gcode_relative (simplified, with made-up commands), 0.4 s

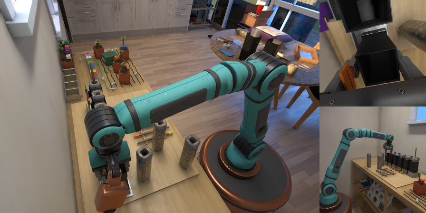R 789 321 917, 0 0 -100, -94 -34 0, 78. Camera 696 626 1490, -9 -74 -67, -100 5 8

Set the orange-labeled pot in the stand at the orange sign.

G91 G1 X0.2 Y-0.2 Z-1.0 A0.1 B-0.1 C0.0 S92.5
